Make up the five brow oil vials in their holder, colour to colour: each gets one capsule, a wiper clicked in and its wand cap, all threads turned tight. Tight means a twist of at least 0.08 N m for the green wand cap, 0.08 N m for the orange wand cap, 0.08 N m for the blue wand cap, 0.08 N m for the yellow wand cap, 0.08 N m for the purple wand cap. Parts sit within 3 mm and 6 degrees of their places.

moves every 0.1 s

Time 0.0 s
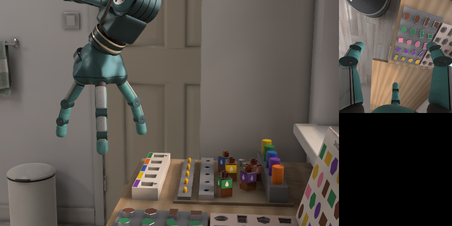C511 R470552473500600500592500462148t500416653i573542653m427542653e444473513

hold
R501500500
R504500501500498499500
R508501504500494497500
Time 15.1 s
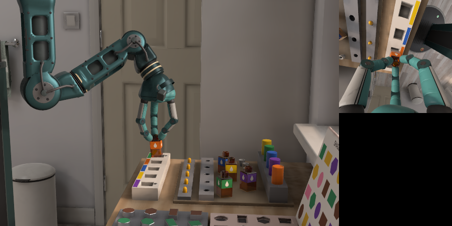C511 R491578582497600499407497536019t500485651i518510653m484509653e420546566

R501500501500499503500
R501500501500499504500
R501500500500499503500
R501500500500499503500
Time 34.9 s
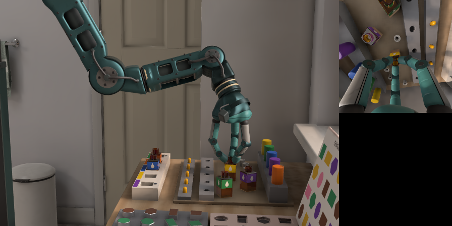C511 R539586561500600500435500576014t500485653i514508653m487507653e462537570

R484479498
R470480495500499500500
R460485493500498501500
R455490492500498501500t500507497i492495496
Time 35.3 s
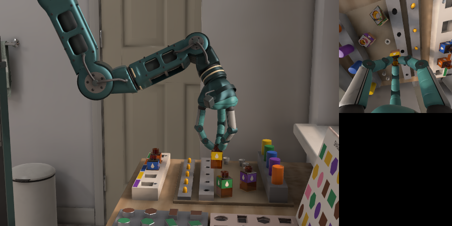C511 R527578559500600500433500575014t500485653i514508653m487507653e453541569

R453494493i491494496m508495496
R452496493500499500500t500508496i491494495
R453498492i491494495
R453499492i491494495
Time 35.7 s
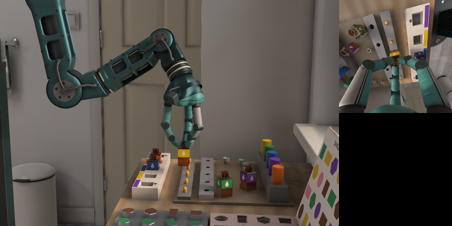C511 R507576556501600500432501574013t500485653i513508653m487507653e434545567

R455501493i491494495
R460504494501501501500
R473509495t500506497i493495496m507496496
R486513497t500505498i494495497m506496497
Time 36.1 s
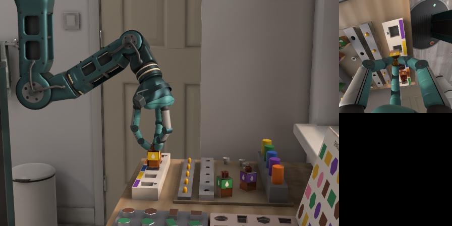C511 R490577553501600501433500574013t500485653i513508653m487507653e417546567

R495509499i494495497
R498503500i494495497
R500500500i494495496
hold
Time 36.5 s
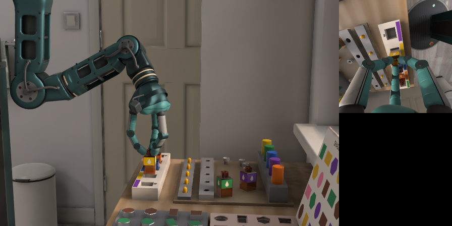C511 R488580553500600501433500574014t500485653i514508653m487507653e415545567

Ri494495496m505497497
Ri494495497
Ri494495497
Ri494495497
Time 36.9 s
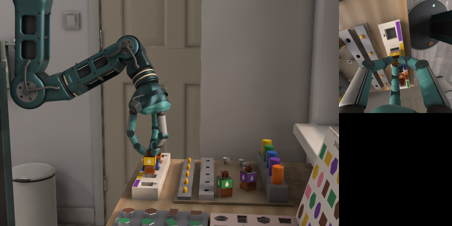C511 R488580553500600501433500574014t500485653i514508652m487507652e415545567

Ri494495497
R501502500499502500500i494495497
R501504499499503500500i494495497
R501505499500502500500i494495497
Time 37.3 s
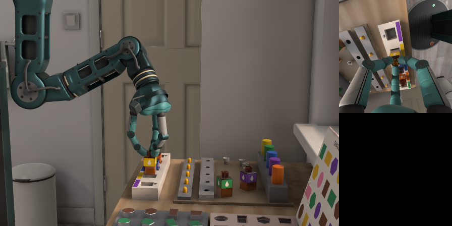C511 R489580553500600500434500575014t500485653i514508653m487507652e415545567

R500505500i494495497
R500505500i494495497
R500506500i494494497
R500507500i494494497m505497498
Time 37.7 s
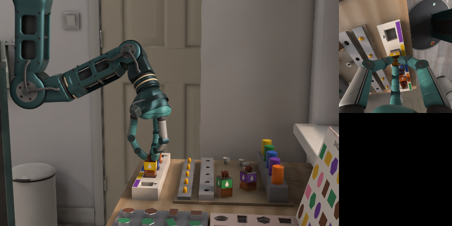C511 R489583552500600500435500576014t500485653i514508653m487507652e414545567

R499509500t500506497i494494496
R499509500i494494496
R500508500i494494496
R500505500i494495497
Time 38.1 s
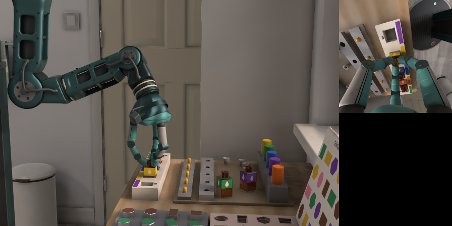C511 R489587552500600500435500576014t500485652i513508652m487508653e413545567

Ri494495497
Ri493494496m506496497
Ri493494497
Rt500504498i495496497m504497498
Rt500501499i498499499m501499499
Rt500499500i501500500m499500500
Rt500499500i501501500m499501500
Rt500498500i502501500m498501500
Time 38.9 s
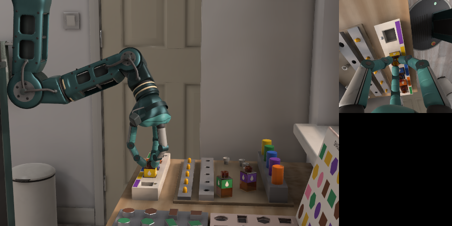C511 R489587552500600500435500576017t500483653i515509653m485508653e413545567

Rt500498500i502501500m498501500
Rt500495500i505503500m494503500
Rt500494500i506503500
Ri504502500
hold
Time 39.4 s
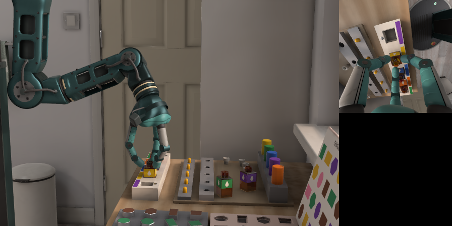C511 R489587552500600500435500576029t500477653i520512653m480511653e413545567

hold
hold
R501498500
R503489500
R508479499
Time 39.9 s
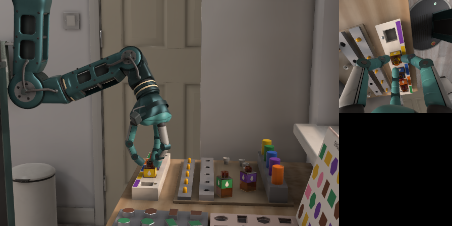C511 R489585552500600500435500576030t500477652i520512653m480512653e414545567

R523478496500501500500
R539482493500502500500
R548488491500503501500
R551491491
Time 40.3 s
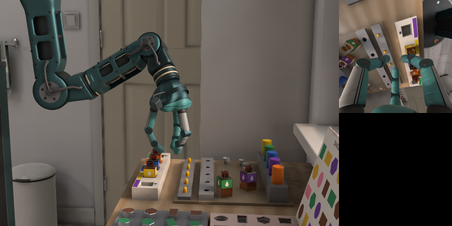C511 R504577550500600500437500578030t500477652i520512653m480512653e432546567

R552493491500502500500
R552495491500503499500
R551497491499503499500
R551499492499503499500
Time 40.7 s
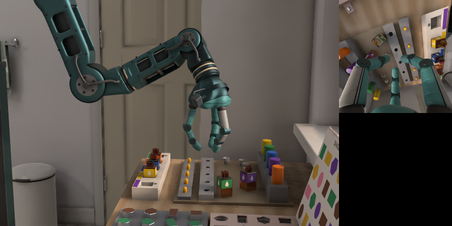C511 R526575546499600500440500580030t500477652i520512653m480512653e454540565

R550500492
R546502493500502499500
R532508495500502499500
R517512497
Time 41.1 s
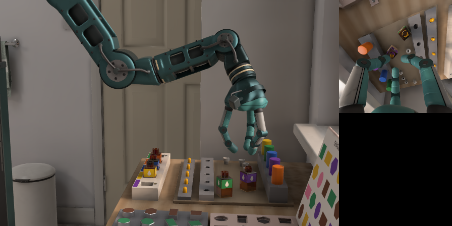C511 R545577543499600500443500582030t500477652i520512653m480512653e471532563

R506509499
R502503500
hold
R499500500500500500500
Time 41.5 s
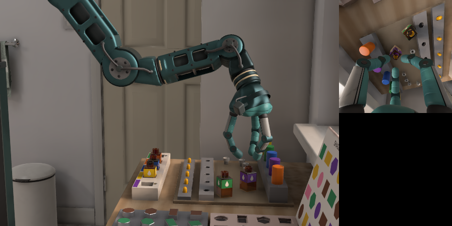C511 R547579542500600500443500582030t500477652i520512653m480512653e472531563

hold
R500500500
hold
R500500500
R500501500
R500508500
R500516500
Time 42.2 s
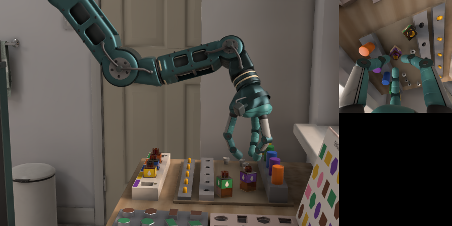C511 R547580542500600500443500582030t500477652i520512653m480512653e472531563

R500519500
R500516501
R500509501
R500503500
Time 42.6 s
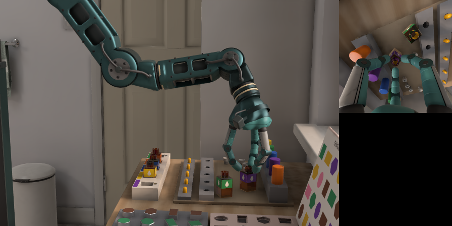C511 R547587543500600500443500582030t500477652i520512653m480512653e471531563

hold
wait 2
Rt500505500i495497500m505497500
hold
Rt500505500i495497500m505497500
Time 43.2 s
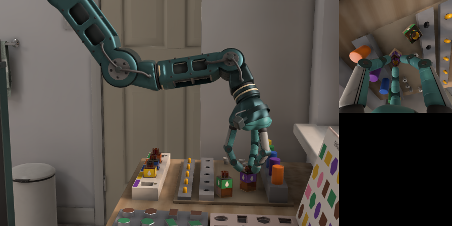C511 R547587542500600500443500582026t500479653i518511653m482511653e471531563

Rt500505500i495497500m501499500
Rt500505500i495497500m500500499
Rt500501500i498499499m503498499
Rt500503498i495497497m508495497
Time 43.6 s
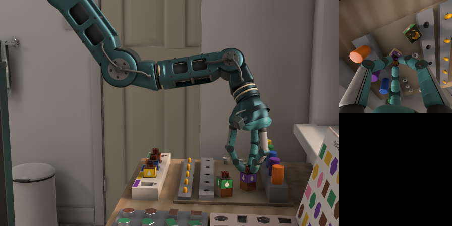C511 R547587542500600500443500582017t500484653i514508653m484509653e471531563

Rt500504497i494497496m508496497
Rt500503498i497498498m504498498
hold
Rt500503499i496498498m504498498
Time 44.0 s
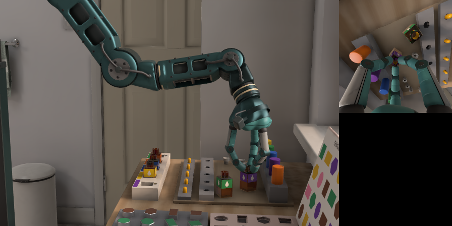C511 R547587542500600500443500582015t500484652i513508652m486508652e471531563

Ri495497498m505497498
hold
R500494500t500504498
R499485500
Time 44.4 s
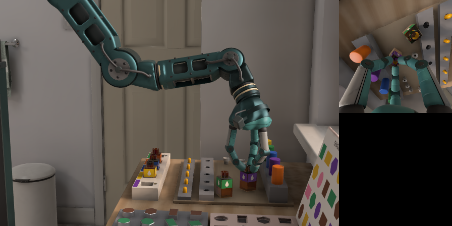C511 R547586542500600500443500582014t500484652i513507652m487508652e471531563

R493476500500502500500i495497497m505496497
R482469500500504500500t500504498i495496497
R469472501500506500500i495496497m506496497
R456484501500509500500t500505498i494495497m507495497
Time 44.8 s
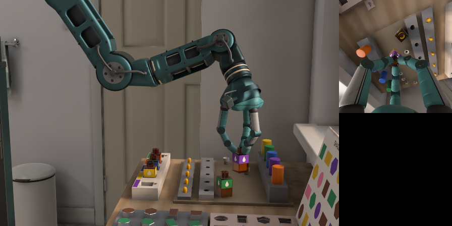C511 R540575543501600500448501585014t500484652i513507652m487508652e467534563

R449494501500511501500i494495497
R447498500500512501500i494495497
R448499500500513501500i494495496m507495496
R448500499501513501500i494495497m507495496
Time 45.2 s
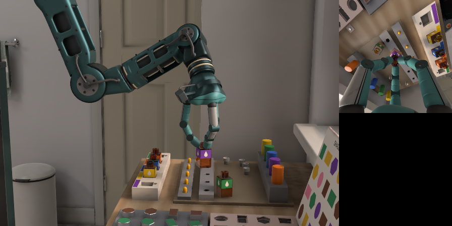C511 R518573543501600500463501593014t500484652i513507652m487508652e450542565

R447500498500514501500i495495497m507495496
R447501497500515501500i495495497m506495496
R451504494500516501500i495495496m506495496
R458509490500517501500i495495496m506495496
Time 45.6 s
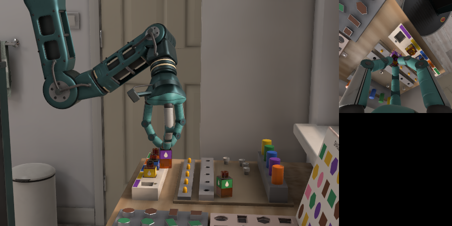C511 R498573542501600500481500598014t500484652i513507652m487508652e434545566

R470514489500514501500i495495497m506495497
R485518492500508501500i495495497m506495496
R495516496500503501500i495495498m506495497
Rt500506497i495494497m506495496
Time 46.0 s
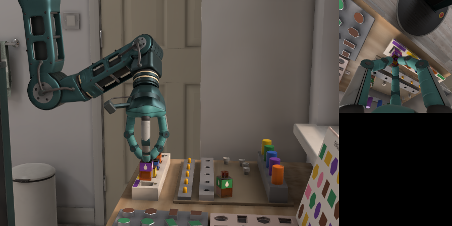C511 R487580538500600500499500600014t500484652i513507652m487508652e426546567

R500501499i495494497m506495496
Ri495494497m506495497
Ri495494497m506495497
Ri495494497m506495497
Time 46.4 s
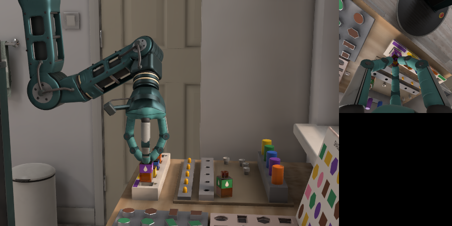C511 R487580538500600500499500600014t500485652i513507652m487508652e426546567

Ri495494497m506495497
Ri495494497m506495497
Ri495494497m506495497
R500501501i495494497m506494497
R500502501500499500500i495494497m506494497
R500503500i495494497m506494496
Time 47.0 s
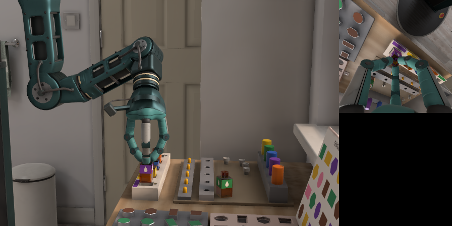C511 R487581538500600500498500600014t500485652i513507652m487508652e426546567

R500505500i495494497m506494496
R500506500i495494497m506494496
R500506500i495494497m506495497
R500506500i495494497m506495497
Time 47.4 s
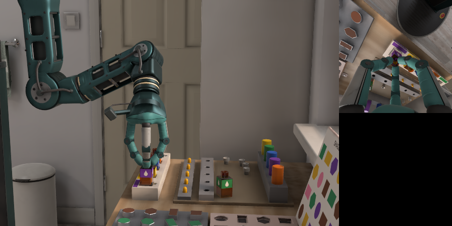C511 R487583538500600500498500600014t500485652i513507652m487508652e425546567

R500508500i495494497m506495497
R500509500i495494497m506494497
R499509500i495494497m506494497
R500506500i496494497m506494496
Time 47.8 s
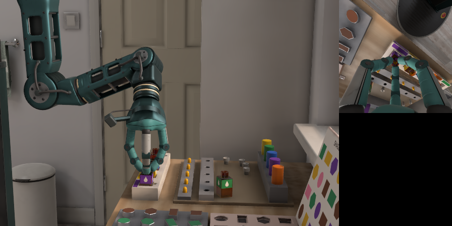C511 R487587538500600500498500600014t500485652i513507652m487508652e424546567

Ri496494497m506494496
Ri496494497m506494496
R500500500i496494497m506495497
Ri496493497m506495497
Rt500503499i498497499m503497499
Rt500499500i500500501m501500500
Ri501501500m499500500
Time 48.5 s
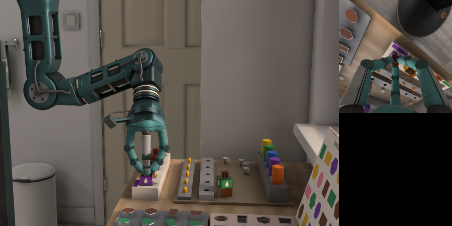C511 R487587538500600500498500600015t500484652i513508652m486508652e424546567

Rt500498500i501501500m499501500
Ri502501499m498501499
Rt500497500i503501500m497501500
Rt500495500i505503500m495503500
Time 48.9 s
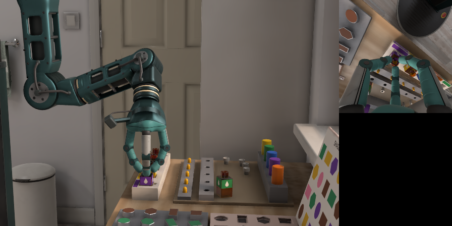C511 R487587538500600500498500600021t500481652i516509652m484509652e423546567

hold
hold
Ri502501500
hold
hold
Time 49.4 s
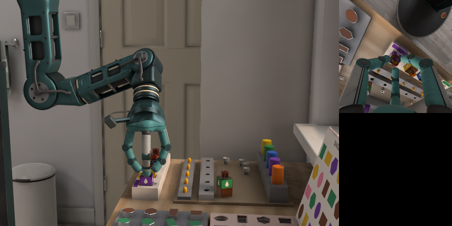C511 R487587538500600500498500600029t500477652i520512652m480511652e423546567

R501494500
R503484500500499500500
R514479498500497500500
R531482496500493500500
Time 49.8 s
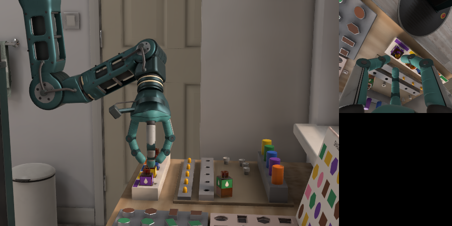C511 R491581537500600500494500600029t500477652i520512652m480511652e427546566

R543486495500491500500
R548489494500490500500
R550491494500491500500
R550493493500491500500
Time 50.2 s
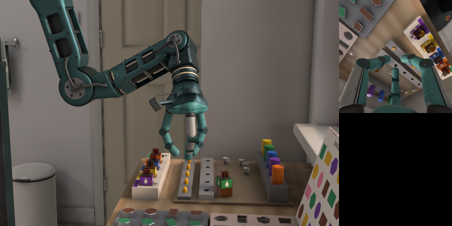C511 R512576535499600500480500598029t500477652i520512652m480511652e446543563

R548495494500491499500
R546498494500492499500
R538503495500494499500
R524510497500497499500
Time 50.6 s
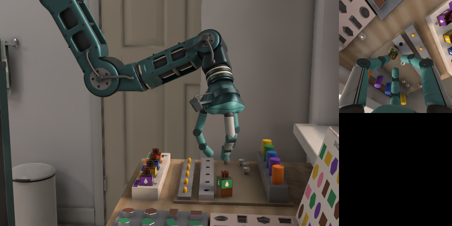C511 R530577532499600500470500595029t500477652i520512652m480511652e462537560

R510511499
R502506500
R500501500499499499500
hold
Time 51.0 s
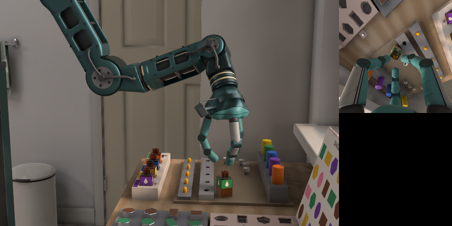C511 R532579532500600500469500595029t500477652i520512652m480511652e463536560

R500500500500500500500
hold
hold
hold
R499508500
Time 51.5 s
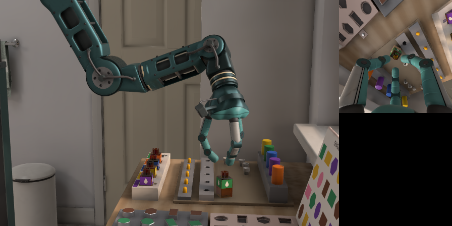C511 R532579532500600500469500595029t500477652i520512652m480511652e463536560

R500516501
R500519501
R500517500
R500510500
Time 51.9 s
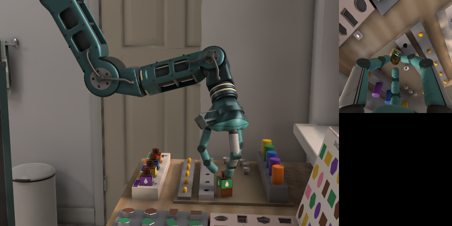C511 R532586532500600500469500595029t500477652i520512652m480511652e462537560

hold
hold
Rt500502500i498499500m502499500
Rt500504500i496498500m504498500
hold
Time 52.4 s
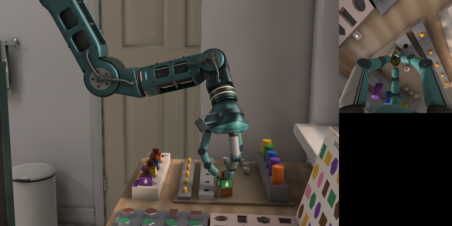C511 R532587532500600500469500595026t500479652i519511652m482511652e462537560

Rt500504500i496498500m504498500
Rt500504500i496498500m504498500
Ri496498500m504498500
Rt500504500i496498500m504498500
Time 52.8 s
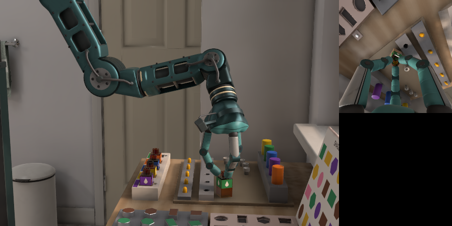C511 R532587532500600500469500595016t500484652i514508653m486508653e462537560

Rt500499500i499499499m501500499
Rt500503498i495497497m505497497
Rt500506497i492495495m508495495
hold
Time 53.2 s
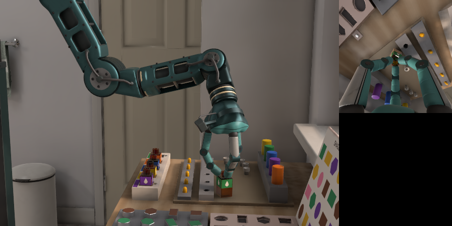C511 R532587532500600500469500595014t500485652i513508652m487508652e462537560

hold
R499490502500499500500
R497480506500498500500
R492478519500492500500
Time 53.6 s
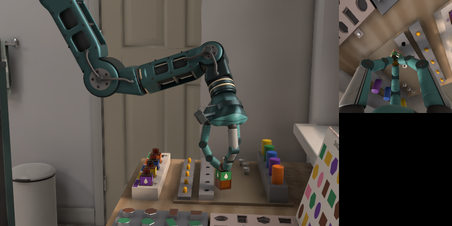C511 R531582534500600500466500594014t500485652i513508652m487508652e461537561

R486482533500486500500
R483488542500483500500
R482492544500482500500
R481494542500481501500
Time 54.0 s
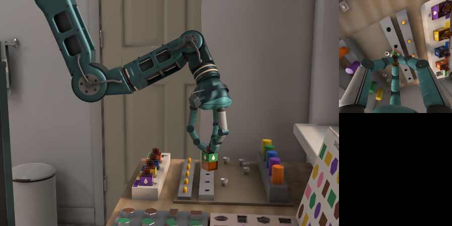C511 R524576552501600499443501582014t500485652i513508652m487508652e452541566

R481495541501481501500
R481497540501482500500
R480497538501482500500
R478498537501481501500
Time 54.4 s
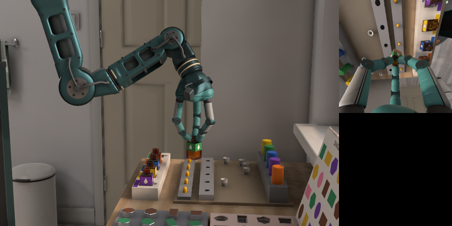C511 R515575570500600500422501563014t500485652i513508652m487508652e443544570

R478498535500481501500
R478499534500481500500
R477500533501481500500
R476501531501482500500
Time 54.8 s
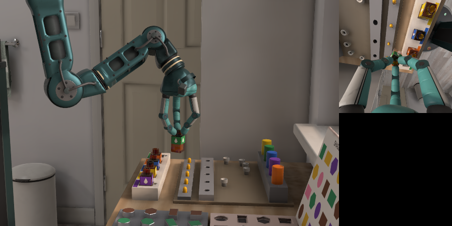C511 R505575584500600499408501538014t500485652i513508652m487508652e434545570

R475502529501482500500
R475504526501482501500
R476505524500483501500
R483509518500488500500
